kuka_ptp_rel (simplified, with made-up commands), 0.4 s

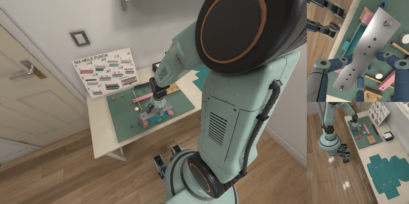R joints -2 9 132 0 28 2, 327 11 885, 2 1 -100, 100 -1 2, 66, tips 0 -22 144, 39 31 147, -40 31 147. Torso joints 233. Base. Head -26 56. Camera 38 179 1469, 51 -25 -83, -44 -90 0

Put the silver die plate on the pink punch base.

PTP_REL {A1 0.08, A2 5.10, A3 0.61, A4 0.09, A5 -5.73, A6 -0.17}
GRIP(50.8)
